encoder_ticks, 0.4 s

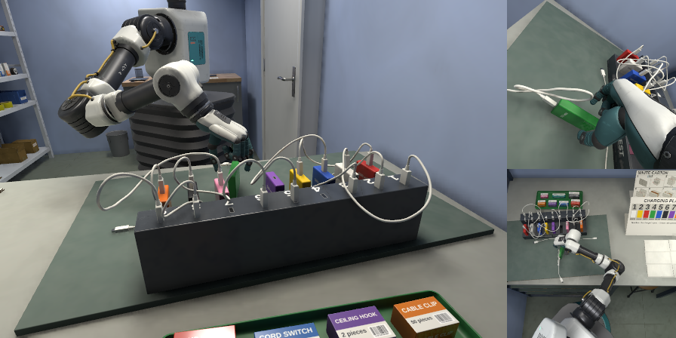R joints 9 53 115 64 -74 -6, 460 -358 86, -1 3 -100, 88 47 0, 35, tips 15 12 124, 15 82 126, 6 44 75, -10 40 66, -22 39 60. Torso joints 336. Base. Camera 836 -881 347, -48 79 -39, 86 51 -2
2152,2656,3359,2777,1204,1984,35,15,12,124,15,82,126,6,44,75,-10,40,66,-22,39,60,336,0,0,2048

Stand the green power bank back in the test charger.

2104,2599,3410,2681,1201,1995,25,15,18,124,15,75,126,6,44,74,-10,40,65,-21,39,60,336,0,0,2048
